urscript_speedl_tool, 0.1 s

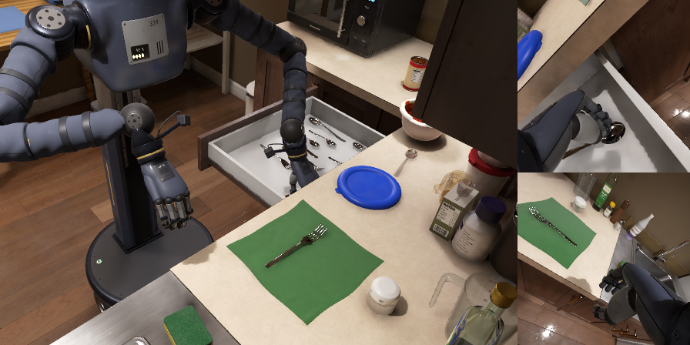R -134 718 719, 0 100 0, 66 0 -76, 34, tips 15 22 125, 21 71 126, 4 71 125, -12 72 122, -27 74 109. L 186 960 1061, -12 98 13, -64 -17 75, 0, tips 15 -39 124, 22 -50 126, 4 -51 125, -12 -47 122, -27 -49 109. Base. Camera 1741, 4 63 77, 100 -7 0

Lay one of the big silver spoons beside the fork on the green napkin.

speedl(in_tool([0.000, 0.000, 0.000, 0.00, 0.00, 0.00]), a=5) # right
rq_move(166) # right
set_thumb([0.000, 0.000, 0.000]) # right
set_index([0.000, 0.000, 0.000]) # right
set_middle([0.000, 0.000, 0.000]) # right
set_ring([0.000, 0.000, 0.000]) # right
set_little([0.000, 0.000, 0.000]) # right
speedl(in_tool([0.001, 0.037, -0.157, 0.00, 0.00, 0.00]), a=5) # left
rq_move(255) # left
set_thumb([0.000, 0.000, 0.000]) # left
set_index([0.000, 0.000, 0.000]) # left
set_middle([0.000, 0.000, 0.000]) # left
set_ring([0.000, 0.000, 0.000]) # left
set_little([0.000, 0.000, 0.000]) # left
set_base([0.000, 0.000, 0.00])
